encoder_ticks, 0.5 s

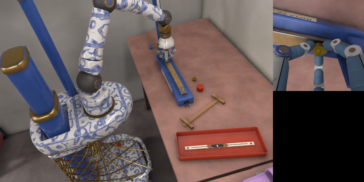R joints -42 33 -27 100 18 52 -60, 498 174 860, 0 0 -100, 38 92 0, 18, tips 0 -16 146, 15 8 146, -14 9 146. Torso joints 460. Camera 130 -788 1662, 11 70 -71, 94 -30 -15
1569,2422,1740,3185,2256,2637,1363,18,0,-16,146,15,8,146,-14,9,146,460

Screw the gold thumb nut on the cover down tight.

1566,2423,1737,3185,2260,2638,1383,22,0,-19,146,17,10,146,-17,10,146,460
